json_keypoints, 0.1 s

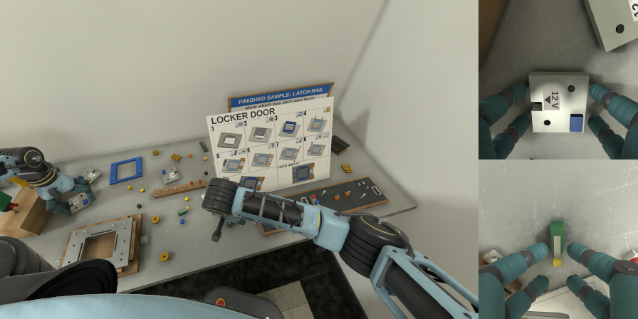R 363 106 28, 26 -2 -97, 8 100 0, 17, tips 19 -17 131, 19 16 131, -19 16 131, -19 -17 131. L 277 633 20, 0 0 -100, 80 -60 0, 59, tips 18 37 131, 19 -38 131, -19 -37 131, -19 39 131. Base. Camera 127 23 609, 61 16 -77, 25 -97 0
{"right": {"points": [332.0, 108.5, 144.4, 361.7, 87.5, 28.5, 364.6, 124.2, 28.5], "thumb": [18.9, -16.9, 130.6], "index": [18.6, 16.1, 131.1], "middle": [-18.6, 16.0, 131.0], "ring": [-18.6, -17.5, 130.8]}, "left": {"points": [277.5, 633.0, 140.1, 308.5, 609.2, 20.0, 245.6, 656.7, 20.2], "thumb": [18.3, 37.0, 131.0], "index": [18.6, -38.0, 131.1], "middle": [-18.6, -37.3, 130.8], "ring": [-18.6, 39.3, 131.3]}, "base": [0.0, 0.0, 0.000]}

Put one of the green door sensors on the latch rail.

{"right": {"points": [331.9, 108.1, 140.3, 361.8, 91.2, 24.4, 364.1, 119.9, 24.4], "thumb": [18.9, -12.9, 130.6], "index": [18.6, 11.1, 131.1], "middle": [-18.6, 11.0, 131.0], "ring": [-18.6, -13.5, 130.8]}, "left": {"points": [277.8, 632.7, 136.0, 305.4, 611.8, 15.9, 249.7, 653.9, 16.1], "thumb": [18.3, 32.1, 131.0], "index": [18.6, -33.0, 131.1], "middle": [-18.6, -32.3, 130.8], "ring": [-18.6, 34.3, 131.3]}, "base": [0.0, 0.1, 0.000]}
